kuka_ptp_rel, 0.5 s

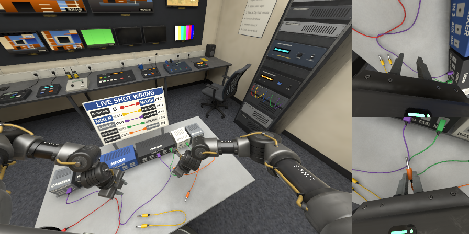R joints 66 10 -103 96 -52 -33 104, 443 31 100, 19 33 -93, 87 -49 0, 13. L joints 77 56 -123 133 -47 -35 -123, 307 296 130, 8 -15 -98, 99 -9 10, 35. Torso joints 917. Base. Camera 133 7 800, 74 7 -67, 9 -100 0

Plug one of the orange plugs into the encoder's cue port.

R: PTP_REL {A1 -3.29, A2 -12.52, A3 3.22, A4 -23.05, A5 -1.43, A6 -3.98, A7 16.39}
R: GRIP(0.0)
L: PTP_REL {A1 0.19, A2 -0.16, A3 -0.02, A4 0.20, A5 -0.28, A6 -0.05, A7 0.46}
SET_torso({t1 -0.9})
